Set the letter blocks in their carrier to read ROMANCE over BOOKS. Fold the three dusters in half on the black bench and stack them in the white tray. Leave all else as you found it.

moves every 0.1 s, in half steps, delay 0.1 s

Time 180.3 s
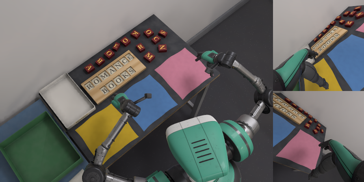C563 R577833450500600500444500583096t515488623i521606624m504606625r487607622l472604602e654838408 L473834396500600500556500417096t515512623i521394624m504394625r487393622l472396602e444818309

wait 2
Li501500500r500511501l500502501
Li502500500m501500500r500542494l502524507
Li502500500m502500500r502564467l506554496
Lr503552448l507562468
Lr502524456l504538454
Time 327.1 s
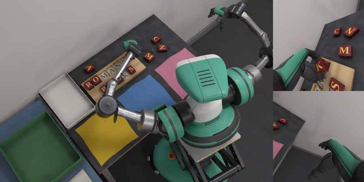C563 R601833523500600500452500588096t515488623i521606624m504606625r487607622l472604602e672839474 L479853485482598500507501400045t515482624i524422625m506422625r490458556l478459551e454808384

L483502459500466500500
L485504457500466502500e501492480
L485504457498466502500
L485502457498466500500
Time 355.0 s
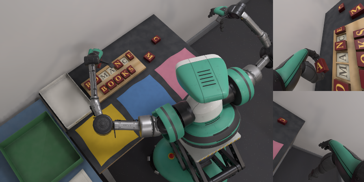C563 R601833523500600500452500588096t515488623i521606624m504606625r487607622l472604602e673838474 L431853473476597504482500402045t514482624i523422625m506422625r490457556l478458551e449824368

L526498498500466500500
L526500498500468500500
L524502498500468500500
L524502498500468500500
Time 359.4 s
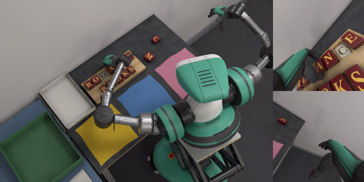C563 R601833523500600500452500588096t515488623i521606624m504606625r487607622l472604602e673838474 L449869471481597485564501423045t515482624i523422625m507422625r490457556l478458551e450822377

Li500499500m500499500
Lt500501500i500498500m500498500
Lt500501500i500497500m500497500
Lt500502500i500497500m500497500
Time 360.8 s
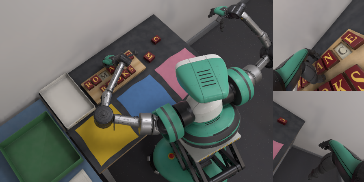C563 R601833523500600500452500588096t515488623i521606624m504606625r487607622l472604602e673838474 L449869471481597485564501423059t515490624i524416625m507416626r490459565l478460558e450822377

L502480500
L502468500l501501501
L500470498
L500484498
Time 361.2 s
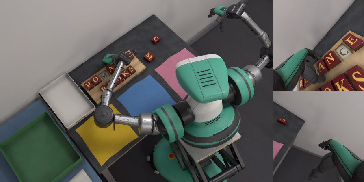C563 R601833523500600500452500588096t515488623i521606624m504606625r487607622l472604602e673838474 L449865471481597485564501423059t515490624i524416625m507416626r490459566l478460559e450821377

hold
hold
hold
L506484504500502500500
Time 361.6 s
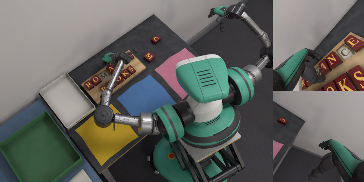C563 R601833523500600500452500588096t515488623i521606624m504606625r487607622l472604602e673838474 L449863471481597485564501423059t515490624i524416625m507416626r490459566l479461560e450820377

L515468511500506500500
L530470522500516500500
L542482533500526498500
L549490539500532498500e506486526
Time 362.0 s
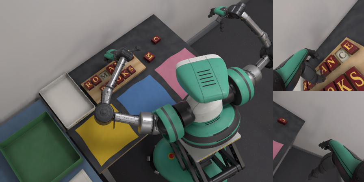C563 R601833523500600500452500588096t515488623i521606624m504606625r487607622l472604602e673838474 L454858474480597487557500418059t515490624i524416625m507416626r490459566l479461560e450819379

L553492540502534498500
L553492540502534498500
L553496540502534498500
L553496540502534498500
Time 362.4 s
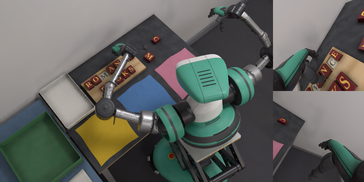C563 R601833523500600500452500588096t515488623i521606624m504606625r487607622l472604602e673838473 L465856484479597492535500406059t515490624i524416625m507416626r490459566l479461560e452817385

L553496540500536498500
L553496540500536498500e508494528
L551496541502534498500
L551496541502534498500
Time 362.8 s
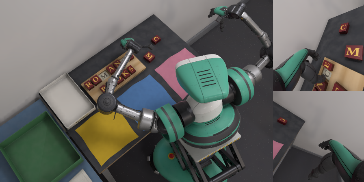C563 R601833523500600500452500588096t515488623i521606624m504606625r487607622l472604602e673838474 L477856493479598498509499400059t515490624i524416625m507416626r490459566l479461560e453816392

L553500540502534498500
L553500540502534498500
L551500539500534498500
L551500539500536498500e517502537
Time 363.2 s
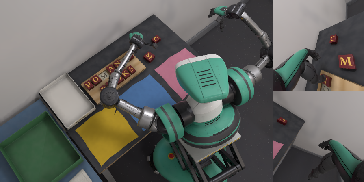C563 R601833523500600500452500588096t515488623i521606624m504606625r487607622l472604602e673838474 L488856502480598503483500401059t515490624i524416625m507416626r490459566l479461560e456817400

L551502541500536498500e521502543
L551502541500534498500e523506544
L553502540500534498500e525510544
L553504540502534498500e527514546
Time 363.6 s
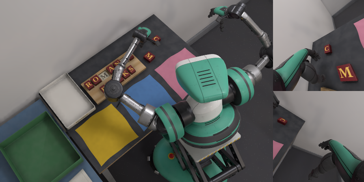C563 R601833523500600500452500588096t515488623i521606624m504606625r487607622l472604602e673838474 L500856511482598507458499409059t515490624i524416625m507416626r490459566l479461560e461818409

L551504541502534498500e531516548
L551506541500534498500e538516551
L551506541500534498500e542514549
L545514535500530498500
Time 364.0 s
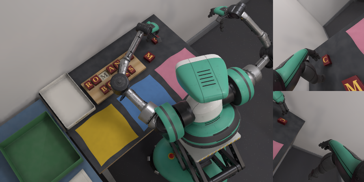C563 R601833523500600500452500588096t515488623i521606624m504606625r487607622l472604602e673838474 L511857520486598511436499423059t515490624i524416625m507416626r490459566l479461560e468821420

L534520528500524498500
L519528515
L506530506502504500500
L500522500
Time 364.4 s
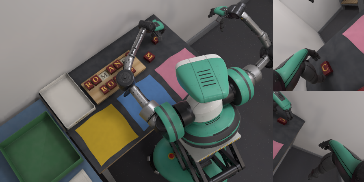C563 R601833523500600500452500588096t515488623i521606624m504606625r487607622l472604602e673838474 L518863525489599512426499433059t515490624i524416625m507416626r490459566l479461560e475825427

L500514498
hold
hold
hold
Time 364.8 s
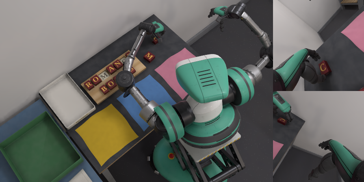C563 R601833523500600500452500588096t515488623i521606624m504606625r487607622l472604602e673838474 L518865525489599513425500434059t515490624i524416625m507416626r490459566l479461560e475827427

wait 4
L498502500
L498506500
L496508500498500500500
L498510500
L500510500
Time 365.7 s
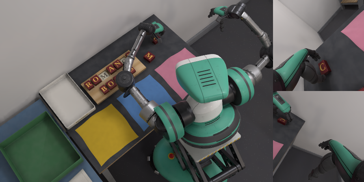C563 R601833523500600500452500588096t515488623i521606624m504606625r487607622l472604602e673838474 L517867525489599512425499433059t515490624i524416625m507416626r490459566l479461560e475827427

L500510498
L498510498
L500510500
L500510500
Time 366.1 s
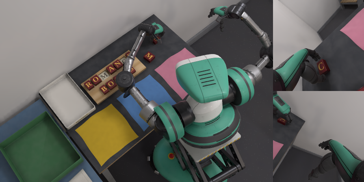C563 R601833523500600500452500588096t515488623i521606624m504606625r487607622l472604602e673838474 L517869525488599512425499433059t515490624i524416625m507416626r490459566l479461560e475828427

L500508500
L500506500
L502504500
L500502498
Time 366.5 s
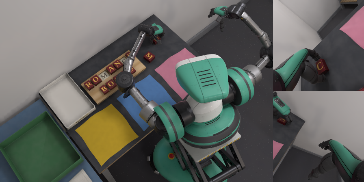C563 R601833523500600500452500588096t515488623i521606624m504606625r487607622l472604602e673838474 L517871525489599512425499433059t515490624i524416625m507416626r490459566l479461560e475829427

L500500498
hold
hold
Lt500495500i500505500m500505500
Lt500489500i500511500m500511500
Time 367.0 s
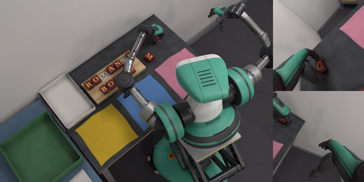C563 R601833523500600500452500588096t515488623i521606624m504606625r487607622l472604602e673838474 L517871525488599512425499434059t515490624i524416625m507416626r490459566l479461560e474830427

L500500500t500497500i500501500m500502500
Lt501492499i500503500m499503499r500500498l500499498
Lt501486498i499504499m499504498r500500497l500500497
Lt501483497i499508499m499507498l501500497
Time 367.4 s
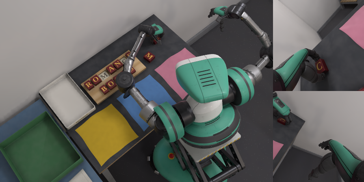C563 R601833523500600500452500588096t515488623i521606624m504606625r487607622l472604602e673838474 L517871525488599512425499434047t515484624i524421626m506421625r490459565l479461559e474830427

Lt501486498m500507498r500500497l501500497
Lt501484497i500510499m500510498r500500497
Ll500500498
Lr500500497l500500498
hold
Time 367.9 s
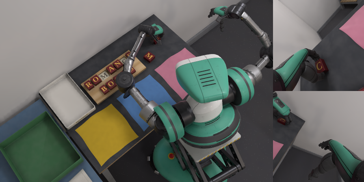C563 R601833523500600500452500588096t515488623i521606624m504606625r487607622l472604602e673838474 L517871525488599512425499434045t515483624i524423625m506423625r490460561l479461555e474830427

Lt501483497m500508498r500500497l500499498
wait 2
L500480498r499499498l500499499
L498458496e500476498
L496434496e502464498
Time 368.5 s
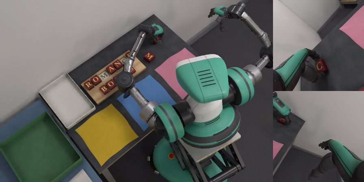C563 R601833523500600500452500588096t515488623i521606624m504606625r487607622l472604602e673838474 L517870525488599512425499434045t515483624i524423625m507423625r490459558l479460552e474829427

L491424493500496500500
L481440483500484500500r500498499l500499499
L468464474500472500500
L464482468500466500500
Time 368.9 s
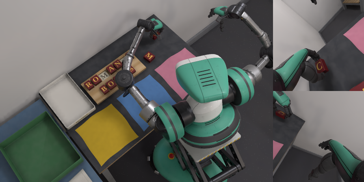C563 R601833523500600500452500588096t515488623i521606624m504606625r487607622l472604602e673838474 L514856523488599511429499430045t515483624i524423625m507423625r490458556l478459551e473822425

L464490468500464500500
L464494470500464500500
L464496472500466500500e478480465
L464496472498466500500e482478467
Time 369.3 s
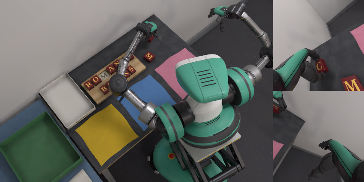C563 R601833523500600500452500588096t515488623i521606624m504606625r487607622l472604602e673838474 L506854517485599508450500413045t515483624i524423625m507423625r490457556l478458551e466819417

L464496470498466500500
L464496470500466500500
L462496471500464500500
L464498470498464500500
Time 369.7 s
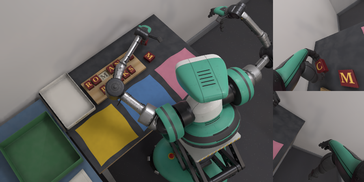C563 R601833523500600500452500588096t515488623i521606624m504606625r487607622l472604602e673838474 L498853510484599504474500404045t515483624i524423625m507423625r490457556l478458551e462815410

L464498470498466500500
L464500470500466500500
L464500470500466500500e492486476
L464500470498466500500
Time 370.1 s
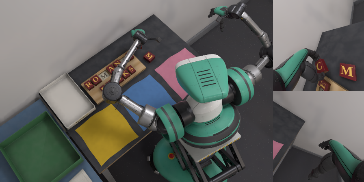C563 R601833523500600500452500588096t515488623i521606624m504606625r487607622l472604602e673838474 L490853504484599500500500400045t515483624i524423625m507423625r490457556l478458551e459814404

L464500470498466502500
L464504470498464502500
L462504471500464500500
L462504471500466500500
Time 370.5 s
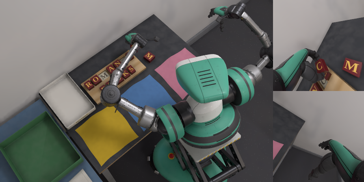C563 R601833523500600500452500588096t515488623i521606624m504606625r487607622l472604602e673838474 L482854497484599495527500404045t515483624i524423625m507423625r490457556l478458551e458812400

L462504471498466500500
L464504470498466500500
L466508472500466502500e497496488
L470520476500472502500e497498490
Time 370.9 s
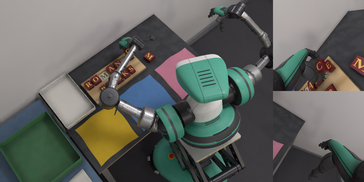C563 R601833523500600500452500588096t515488623i521606624m504606625r487607622l472604602e673838474 L474855491487599491551499414045t515483624i524423625m507423625r490457556l478458551e456812396

L479534481498480500500
L487540491498488500500
L496536498
L500524500
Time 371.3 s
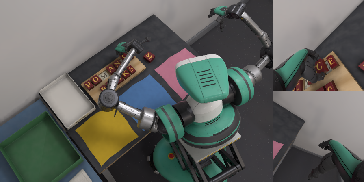C563 R601833523500600500452500588096t515488623i521606624m504606625r487607622l472604602e673838474 L469861487488599489564499423045t515483624i524423625m507423625r490457556l478458551e455813395

L500514498
L500506498
hold
hold
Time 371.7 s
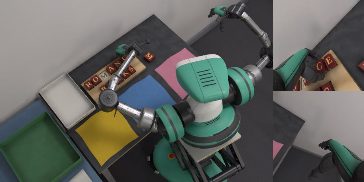C563 R601833523500600500452500588096t515488623i521606624m504606625r487607622l472604602e673838474 L469865487487599489564499423045t515483624i524423625m507423625r490457556l478458551e455815395

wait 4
L500500500
L498502500502498498500
L498504500
L498504500
L500504500
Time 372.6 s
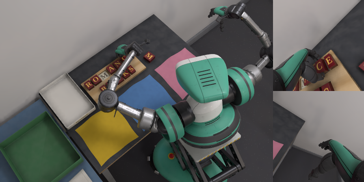C563 R601833523500600500452500588096t515488623i521606624m504606625r487607622l472604602e673838474 L468866487488599489565499424045t515483624i524423625m507423625r490457556l478458551e455815395

L500504500
L500504500
L500506500
L500506500
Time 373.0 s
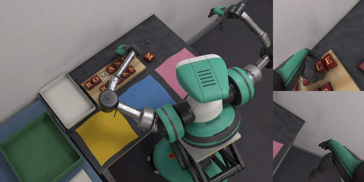C563 R601833523500600500452500588096t515488623i521606624m504606625r487607622l472604602e673838474 L468867487488599489565499424045t515483624i524423625m507423625r490457556l478458551e455816395

L502506500
L502504500
L500504500
L500502498
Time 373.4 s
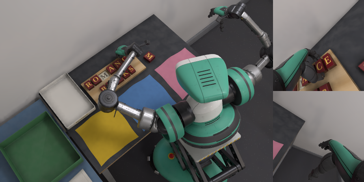C563 R601833523500600500452500588096t515488623i521606624m504606625r487607622l472604602e673838474 L468868487488599489565499424045t515483624i524423625m507423625r490457556l478458551e455816395

L500502498
hold
hold
hold
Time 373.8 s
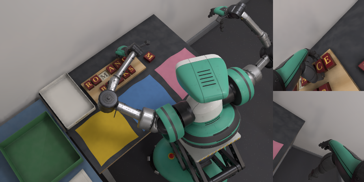C563 R601833523500600500452500588096t515488623i521606624m504606625r487607622l472604602e673838474 L468869487488599490565500424046t515483624i524422626m507422625r490457556l478458551e454817395

L500500500t501491499i499505500m500504500
Lt501500500i500501500m500501500
Lt500501500i500499500m500499500
Lt500501500i500498500m500498500
Lt500501500i500497500m500497500
Lt500502500i500497500m500497500
Lt500506500i500495500m500496500r500501504l500502503
Lt500505500i500495500l500501503
Li500495500r500502507l501502506
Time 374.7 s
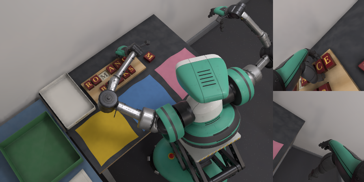C563 R601833523500600500452500588096t515488623i521606624m504606625r487607622l472604602e673838474 L468869487488599490565499424053t515487624i524419626m507418625r490457557l478458551e454817395

Ll501500504
Lr500499503l500500503
Li500501500r500500502l500500502
Li500502500r500500502
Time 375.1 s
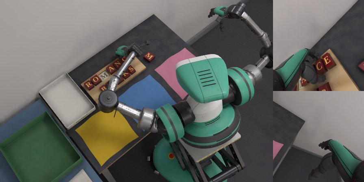C563 R601833523500600500452500588096t515488623i521606624m504606625r487607622l472604602e673838474 L468869487488599489565499424060t515490624i524414626m507417625r490459563l478460557e454817395

hold
L500494500l500500501
L500488500r500501501
L502478500
L502470498l501501501e504482500
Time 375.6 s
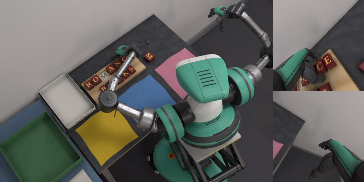C563 R601833523500600500452500588096t515488623i521606624m504606625r487607622l472604602e673838474 L468868487488599490565499424059t515490624i524416626m507417625r490459565l478460559e455816395

L500472500
L500484500
hold
hold
